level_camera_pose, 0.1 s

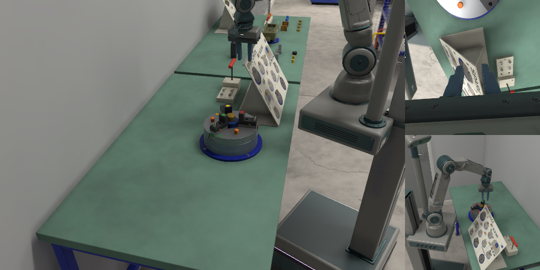R 143 531 1343, 7 98 16, -91 0 41, 29. Base. Camera 1679, -2 55 84, 100 4 0
R536633586507598516409500541029 B500500500

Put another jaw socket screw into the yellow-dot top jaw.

R534631598505599513408500539029
